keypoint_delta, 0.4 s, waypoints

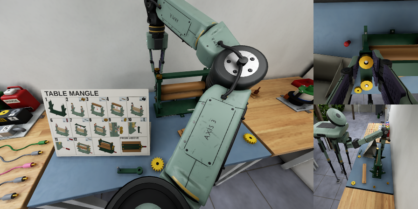R 0 237 522, 0 100 0, 99 0 15, 25. Base. Camera 514, 0 68 73, 100 0 0

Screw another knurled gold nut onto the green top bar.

R501502500517500529483500471 B500500500
